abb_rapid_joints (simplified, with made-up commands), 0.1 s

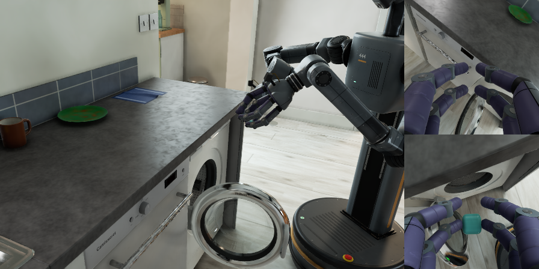R joints 57 66 -71 138 49 -100 -136, 540 -258 866, 31 -28 -91, -89 -41 -18, 30, tips 22 -25 176, 22 25 176, -22 25 176, -22 -26 176. L joints 43 23 -16 97 -139 81 -73, 780 89 1030, 67 -36 -65, -24 -93 26, 11, tips 22 15 176, 22 -15 176, -22 -15 176, -22 15 176. Torso joints 552. Camera 1379 1013 1445, -39 -82 -41, -91 42 3
T_ROB_R: MoveAbsJ [56.5,66.2,-70.7,137.5,49.0,-100.3,-136.2], v10, fine, tool0;
T_ROB_R: g_MoveTo 30.3;
T_ROB_R: Set_thumb [22.1,-24.6,175.6];
T_ROB_R: Set_index [22.1,24.9,176.2];
T_ROB_R: Set_middle [-22.1,25.4,176.1];
T_ROB_R: Set_ring [-22.1,-25.5,176.1];
T_ROB_L: MoveAbsJ [42.7,23.1,-16.3,97.4,-138.9,81.0,-72.8], v10, fine, tool0;
T_ROB_L: g_MoveTo 11.1;
T_ROB_L: Set_thumb [22.1,15.3,175.8];
T_ROB_L: Set_index [22.1,-15.0,175.8];
T_ROB_L: Set_middle [-22.1,-15.0,175.8];
T_ROB_L: Set_ring [-22.1,15.0,175.8];
Set_torso [551.9];

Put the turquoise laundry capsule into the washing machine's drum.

T_ROB_R: MoveAbsJ [56.7,66.3,-70.7,137.6,49.2,-100.3,-136.1], v200, fine, tool0;
T_ROB_R: g_MoveTo 29.9;
T_ROB_R: Set_thumb [22.1,-24.8,175.4];
T_ROB_R: Set_index [22.1,24.4,175.6];
T_ROB_R: Set_middle [-22.1,17.3,174.0];
T_ROB_R: Set_ring [-22.1,-16.9,174.0];
T_ROB_L: MoveAbsJ [42.9,23.2,-16.5,97.4,-138.7,81.1,-72.7], v200, fine, tool0;
T_ROB_L: g_MoveTo 11.6;
T_ROB_L: Set_thumb [22.1,15.5,175.6];
T_ROB_L: Set_index [22.1,-15.4,176.0];
T_ROB_L: Set_middle [-22.1,-15.4,176.0];
T_ROB_L: Set_ring [-22.1,15.4,176.0];
Set_torso [526.1];
